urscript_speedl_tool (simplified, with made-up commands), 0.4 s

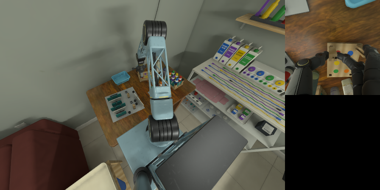R -21 854 887, -1 100 6, -24 -6 97, 16, tips 0 -21 174, 30 99 175, 0 19 177, -30 99 175. Camera 948, 0 82 57, 100 0 0

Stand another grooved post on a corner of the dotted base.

speedl(in_tool([0.001, -0.003, 0.015, -0.02, 0.00, 0.00]), a=5)
rq_move(253)
set_thumb([0.000, 0.000, 0.000])
set_index([0.000, 0.000, 0.000])
set_middle([0.000, 0.000, 0.000])
set_ring([0.000, 0.000, 0.000])
